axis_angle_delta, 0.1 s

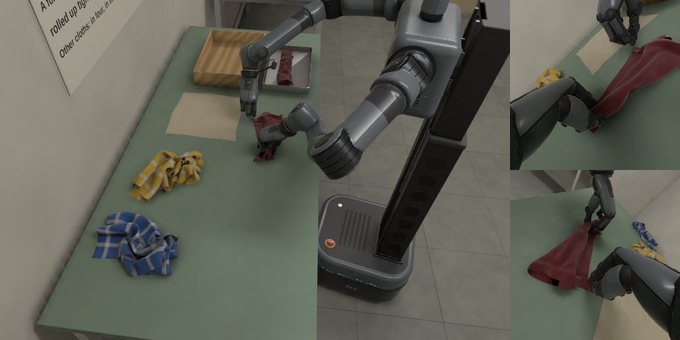R 562 30 35, 1 -4 -100, -22 97 -5, 0, tips 17 42 123, 24 53 125, 6 50 124, -13 41 62. L 438 189 18, 1 0 -100, -100 -9 -1, 3, tips 17 -35 125, 24 -54 125, 6 -53 126, -14 -43 56. Base. Camera 164 1127 963, 23 -64 -73, -94 -34 1

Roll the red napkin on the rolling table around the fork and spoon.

right position: -1.0 0.1 -0.4; rotation: -0.96 -0.26 0.05 2.3; thumb: 0.0 0.3 -0.1; index: 0.0 -0.3 -0.1; middle: 0.0 -0.1 0.0; ring: 0.0 0.1 0.0
left position: 0.0 0.0 -0.1; rotation: 0.36 0.75 0.55 0.1; gripper: 0.0; thumb: 0.5 -4.1 -2.0; index: -0.2 1.9 -0.8; middle: 0.0 2.0 -1.2; ring: 0.0 0.0 0.0
base: 0.0 0.0 0.0
